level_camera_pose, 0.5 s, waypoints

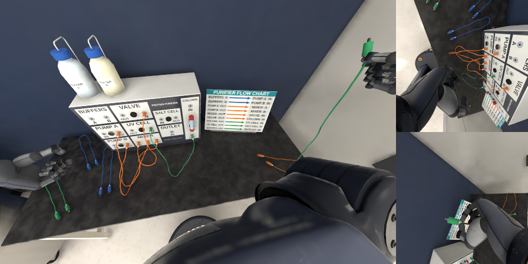R 389 143 333, -57 25 78, 77 49 41, 0, tips 17 35 107, 19 52 108, 7 45 65, -10 42 57, -22 41 52. L -387 357 193, 72 26 64, 26 -96 11, 21, tips 16 -22 107, 17 -72 108, 7 -43 74, -10 -40 66, -21 -39 59. Base. Head -26 52. Camera 763, 0 78 62, 100 0 0
R597536333443525578577549541000t500500500i500500500m500500500r500500500l500500500 L403589298572526564526404511021t500500500i500500500m500500500r500500500l500500500 B500500500 E500500

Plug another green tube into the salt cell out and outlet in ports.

R596527337443525578577549541000t501506497i501494496m500500498r500501499l500501499 L403589298572527564526404511021l499500500
